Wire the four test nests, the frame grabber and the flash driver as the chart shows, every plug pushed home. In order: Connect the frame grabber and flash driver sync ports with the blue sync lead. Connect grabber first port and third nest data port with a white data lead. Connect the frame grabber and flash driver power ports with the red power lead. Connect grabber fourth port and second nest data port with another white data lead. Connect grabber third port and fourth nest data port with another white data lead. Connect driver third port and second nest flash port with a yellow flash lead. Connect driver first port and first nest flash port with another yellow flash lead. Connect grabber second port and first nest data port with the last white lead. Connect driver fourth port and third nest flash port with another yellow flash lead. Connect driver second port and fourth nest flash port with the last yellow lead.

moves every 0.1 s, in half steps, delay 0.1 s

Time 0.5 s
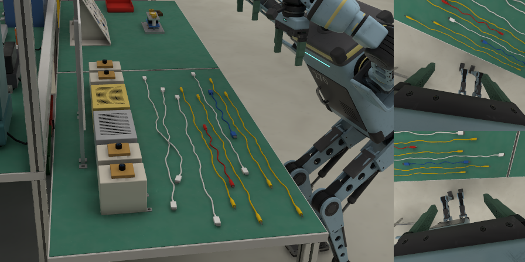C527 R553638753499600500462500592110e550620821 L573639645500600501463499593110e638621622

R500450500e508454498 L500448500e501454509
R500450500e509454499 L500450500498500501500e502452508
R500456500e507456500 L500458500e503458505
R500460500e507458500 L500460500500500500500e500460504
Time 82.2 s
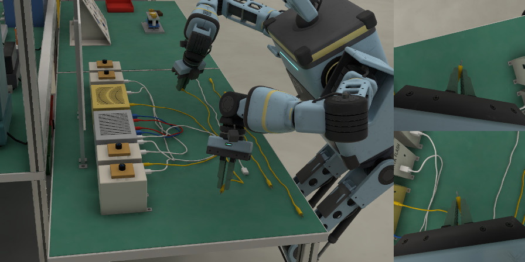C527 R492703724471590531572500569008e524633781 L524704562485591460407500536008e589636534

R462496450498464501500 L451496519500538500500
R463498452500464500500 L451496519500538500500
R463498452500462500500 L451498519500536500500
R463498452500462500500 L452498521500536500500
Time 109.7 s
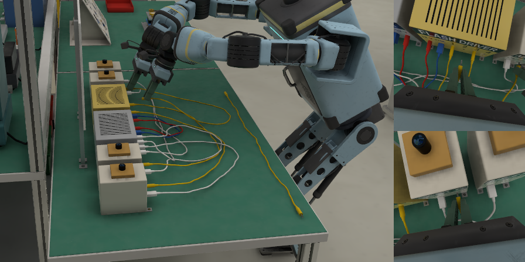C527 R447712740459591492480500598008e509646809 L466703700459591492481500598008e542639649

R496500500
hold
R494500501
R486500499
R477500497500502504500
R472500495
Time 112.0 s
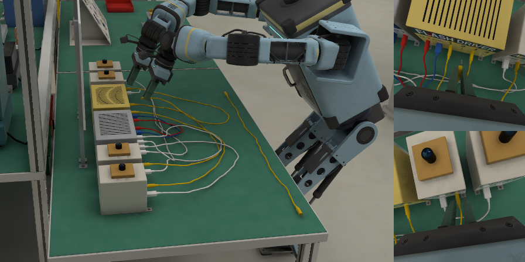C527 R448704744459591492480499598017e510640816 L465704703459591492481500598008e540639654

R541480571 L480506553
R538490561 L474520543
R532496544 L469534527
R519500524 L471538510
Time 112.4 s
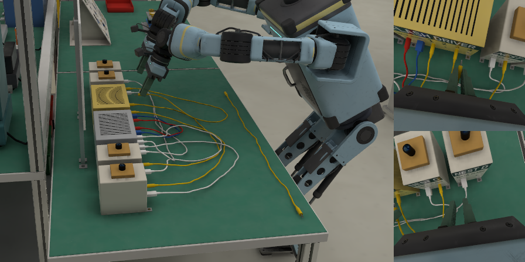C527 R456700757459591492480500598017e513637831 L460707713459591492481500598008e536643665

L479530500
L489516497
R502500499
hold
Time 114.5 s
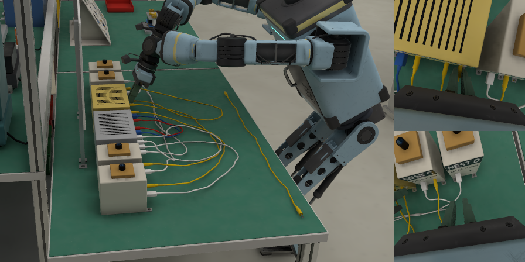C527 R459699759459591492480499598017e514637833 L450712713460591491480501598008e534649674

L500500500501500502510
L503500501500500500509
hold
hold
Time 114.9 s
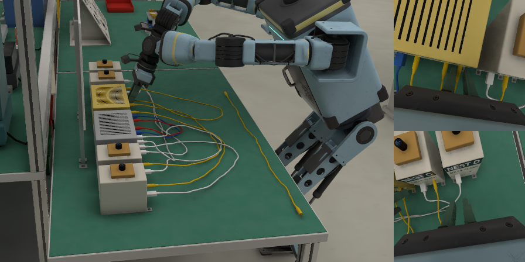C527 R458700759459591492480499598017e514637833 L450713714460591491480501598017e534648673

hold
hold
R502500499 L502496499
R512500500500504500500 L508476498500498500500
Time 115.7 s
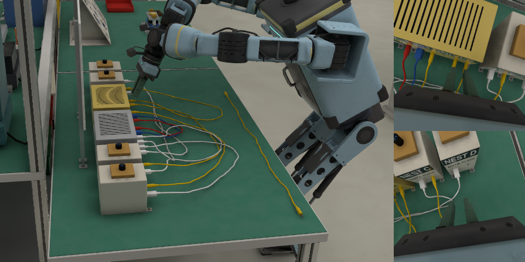C527 R465700759459591496491500600022e514636833 L458702706461591486468500595017e537640663

R550502499500524500500e500486493 L569482416500470500503
R548502500500526500500 L573496414499472498500
R547504501502526499503 L574502413499474498500
R543502498500526500500 L573504411500476500500
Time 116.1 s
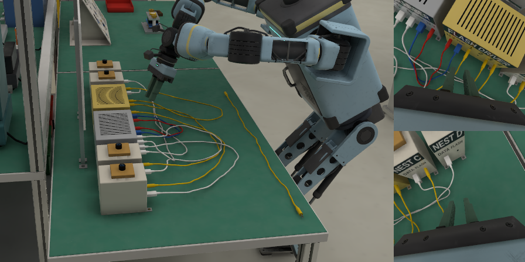C527 R475700759459591504509500600023e514634831 L473700688464591478449500586020e545635644

R543502498500526500500 L573506414502476499500
R543502498502526499500 L571504415501476497500e556490428
R543502498502526499500 L571502415499476498500e557490435
R544504500500526500500 L573504414500474500503e561496437
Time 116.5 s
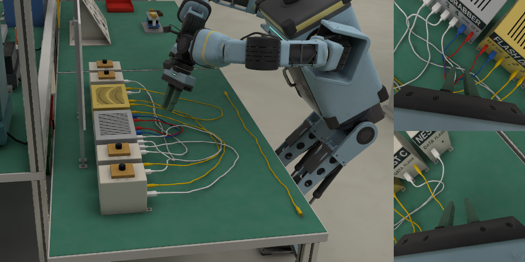C527 R485701759460591512529499596025e513633827 L488701669469591472435500576020e557634628

R544504500500526500500 L573506414500476500500
R544504500500526500500 L573506414499476498500
R543502498500526500500 L572502417500476500500
R543504498500526500500 L574504416500476500500
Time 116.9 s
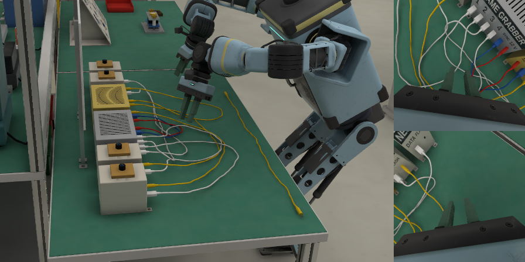C527 R494702759463591520547500588025e512633823 L504702651474591467422500562023e572635615

R543504498502524499500 L573504414500476500500
R544502500502524499500 L572502417499476498500e584512458
R544504500500526500500 L572502417499476498500e586514464
R544504500500526500500 L572504417500476500500e589518469
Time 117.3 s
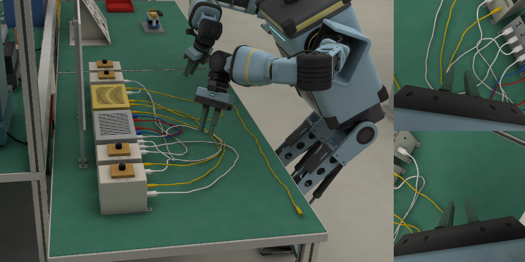C527 R504702759467591526563500578025e511633819 L520702632480591463412500548023e591638605

R543504498500526500500 L572506417500476500500
R545502497500526500500 L572504417500476500500
R546504499502526499500 L572504417501476497500
R543502498500526500500 L570502418500476500500
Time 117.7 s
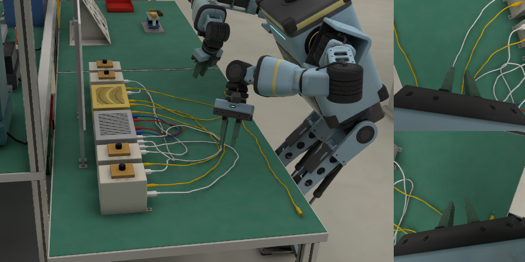C527 R514703758473591533577500564025e510634813 L535703614487591460405500531023e611644601

R543504498500526500500 L572504417500476500500
R545504497500524500500e501488474 L572504417500476500500e584534505
R546506499500524500500e504474470 L571504415500476500500e579534509
R547508498502526499500e503484473 L572506417499476498500e571534514
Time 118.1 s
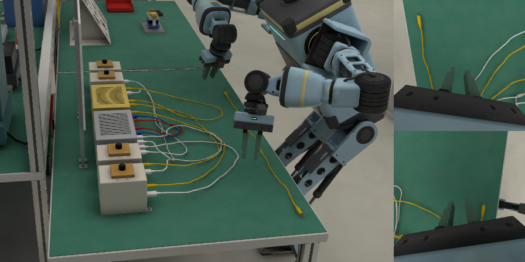C527 R523704758479591537587500549025e511632808 L551704595494591459401500513023e630651602

R546510496500526500500 L572510417499476498500
R546516499500526500500 L571516419500476500500
R546518499500524500500 L569518420498474501500
R540516497500522500500 L568518421497476499500
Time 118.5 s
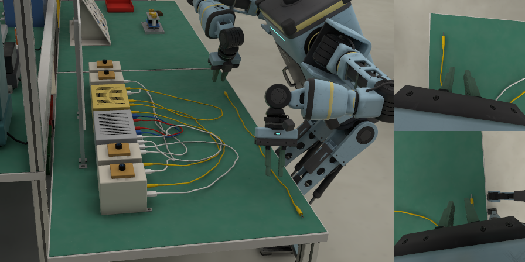C527 R533707757486591540595501531025e510634803 L567707577502591458400500495023e643656605

R533512497501518497500 L564516426499478498500e533514513
R524510498501514497500 L552512442500482500500e522514510
R516506500500510500500 L533508462500488500500e513510506
R507504500 L517504481500494500500
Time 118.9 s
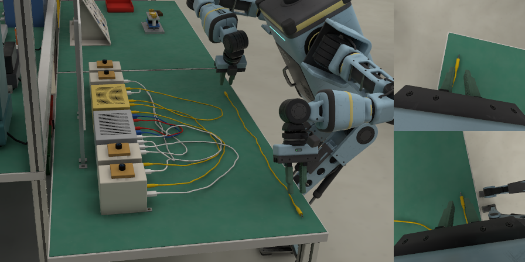C527 R539709757492590542598500520025e510636800 L578709564508591459402500481023e648659607

hold
R500500500
hold
R500502500500500500494 L499502498498500501496
R500520500 L500520493
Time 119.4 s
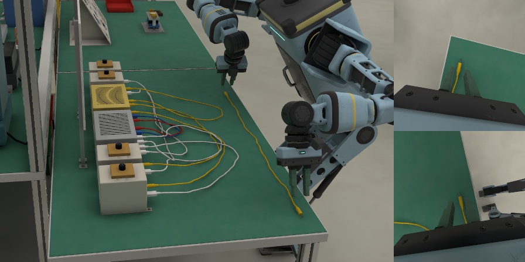C527 R539709757492591542598500520025e510636800 L578709563508591459402500480023e649659607

R501540502500500500495 L500538488500500500495
R501544502500498500500 L500544488
R501540502 L502540492
R501530502 L501530497
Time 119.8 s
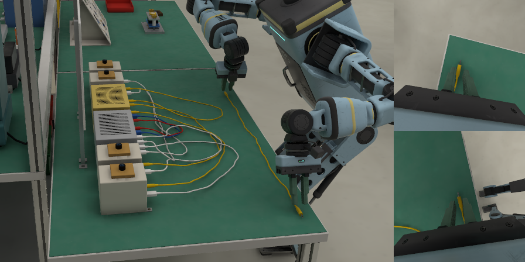C527 R539717757491590542598500521017e510642799 L579717561508591459402500480017e648658607

R501522502 L499520498
R500512500 L500510500
L500504500
hold
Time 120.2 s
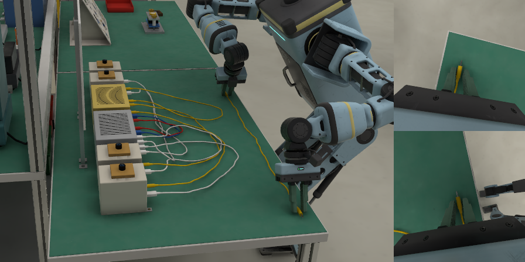C527 R540721758491590542598500520017e510644798 L579720561508591458402500481017e647658607

hold
R500504500499500498483 L500504500500500500483
hold
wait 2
R501496502 L497492502502502499500
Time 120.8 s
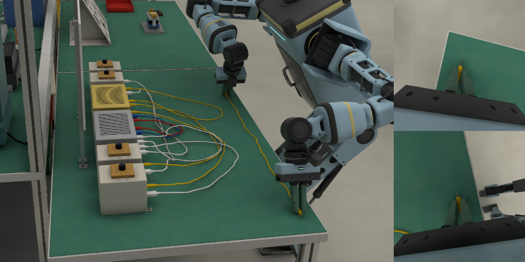C527 R539721758491591541598500520008e510644799 L579720561508590458402500480008e647658607

R498482501 L492472507502504499500e504508502
R488466503500494500500 L479450524500514500500
R472458504500486500500 L462442545500526500500
R457456509500480500500 L447446563500532500500
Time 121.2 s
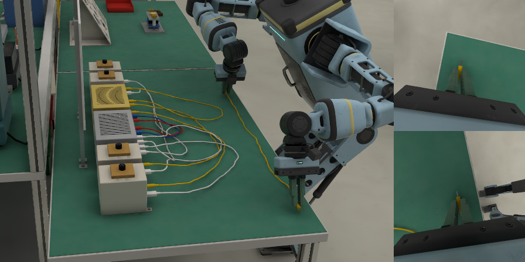C527 R538716758490591541597500524008e510639802 L575713564505591458401500488008e647658607

R446456511500478500500 L436458574500534500500
R441460509500474500500e506462534 L432472579500530500500e470490488
R441468509500474500500 L432486581500526500500
R442476511501474502500 L433494583500524500500
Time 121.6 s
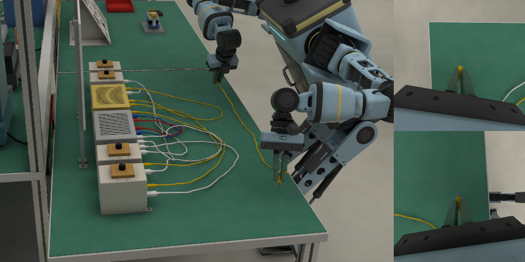C527 R526707760484591539591499540008e511632809 L562705581495590458401500511008e641655604

R442486511501472502500 L431496584500524500500
R443492510500472500500 L431496584500522500500
R445496509500474500500 L430498582503522501500
R444498507498474501500 L431498584503524501500
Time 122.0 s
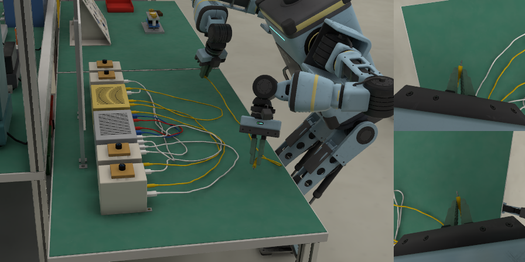C527 R513704762476591535581499558008e511631816 L547704599488590459404500529008e626649601

R444498507498474501500 L432496581500524500500
R443496510500474500500 L433496583500522500500
R443498510500474500500e506492527 L431496584500522500500e411464510
R443498510500474500500 L433498583500524500500e409464514
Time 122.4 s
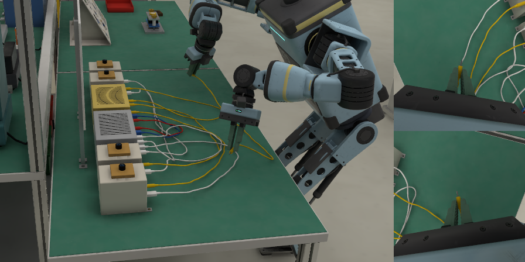C527 R501703764469591529568500573008e512630822 L532704618481591462411500545008e607643601

R445496509500474500500 L432496581500524500500e412472519
R444498507498474501500 L431498584501522502500e406476529
R445500509498474501500 L431498584501522502500e409478534
R443496510500472500500 L431496584500524500500e412478540
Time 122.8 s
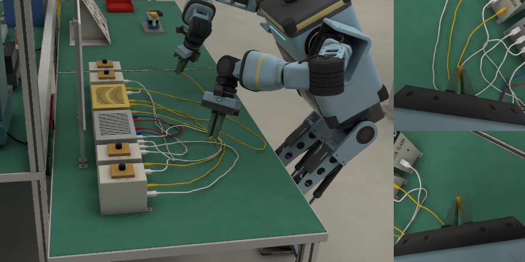C527 R489703766464591522553500585008e514630828 L517704636475591466420500559008e587637607

R445496509500472500500 L431496584500524500500
R444498507500474500500 L433498583500522500500
R444498507498474501500 L431498584501522502500
R444498507498474501500 L431498584501522502500
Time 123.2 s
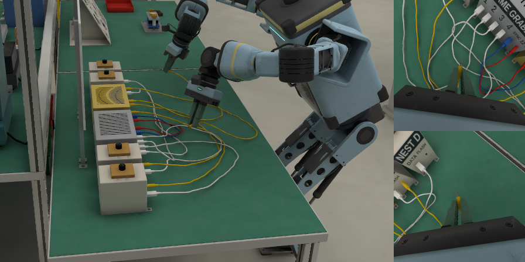C527 R476702767461591515535500594008e515631833 L502703655470591470431500572008e569635617

R445498509501474502500 L431498584500522500500
R443498510501474502500 L431498584500524500500
R444500507498474501500 L431498584500524500500e440496565
R444500507498474501500e502504508 L434498585500522500500e442498568
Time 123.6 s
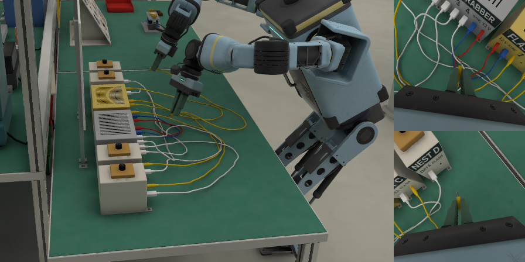C527 R464702769458591507516500599008e515633836 L487703673465591476444500583008e554635631

R447502508500472500500 L432498586501522502500e446506571
R449510504500474500500 L431500584501524502500e452506572
R453524499500476500500e497514499 L431506580500524500500e456514572
R459528496500478500500e492522491 L436516560500524500500
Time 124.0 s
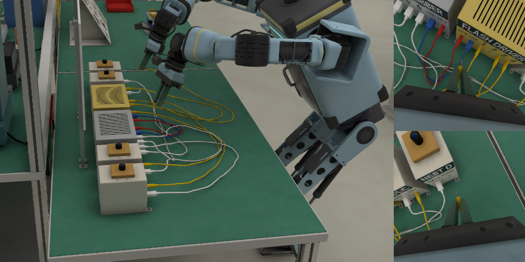C527 R453704770458591499496500600008e515635835 L472703692462591483460500591008e543636647

R466532494500480500500 L443534533501526502500
R475530493500484500500 L454542513501524502500
R483522494499488503500 L465536499499520503500
R491516496 L479526496498514501500
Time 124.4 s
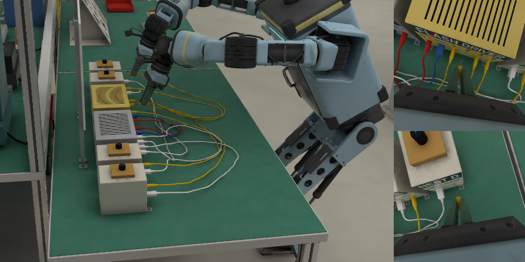C527 R446710769459591493483500598008e513640833 L461710699459591490476500597008e539643653

R497508499500498500500 L494514497500506500500
L499502498
hold
hold
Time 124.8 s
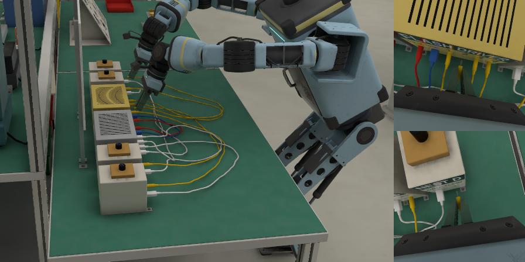C527 R445712769458591492481500598008e513641833 L459712698458591492481500598008e539645653

hold
R487500498 L491500501
R478500494 L480500502
R478500494 L479500500
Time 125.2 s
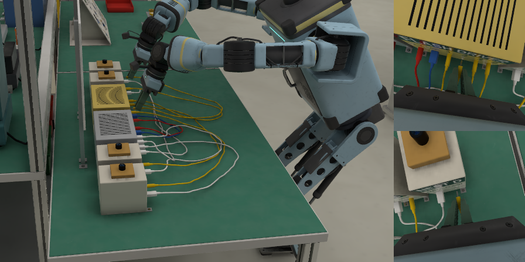C527 R443711768459591492481500598008e513642831 L457712698458591492481500598008e539645655

R484500496 L483500498
R490500499
hold
hold
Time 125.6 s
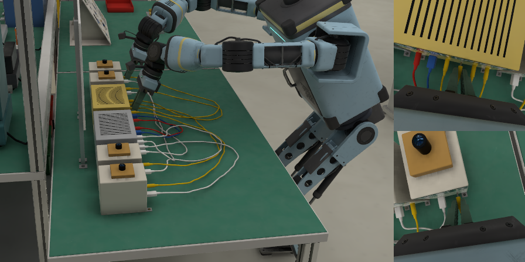C527 R441711768459591492481500598008e512642830 L455712698459591492480500598008e538646657

R487500498499500503500 L485500497499500503500
R476500495 L474500494
R470500496499500505500 L469498495499500505500
R469500495 L465498492
